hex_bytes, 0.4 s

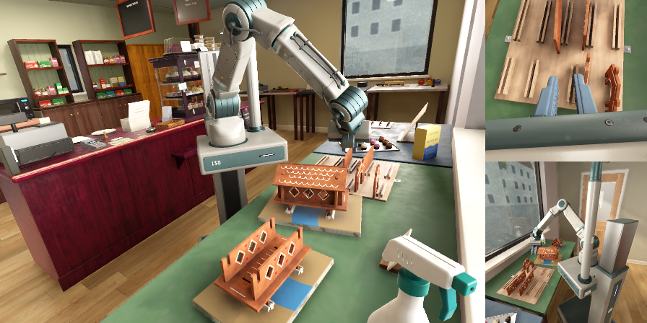R 315 277 801, 28 73 63, 91 0 -41, 20. Base. Camera 431, -3 34 94, 100 10 0

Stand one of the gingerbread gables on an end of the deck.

7BE94C9AC66C80B9ABD25800800800
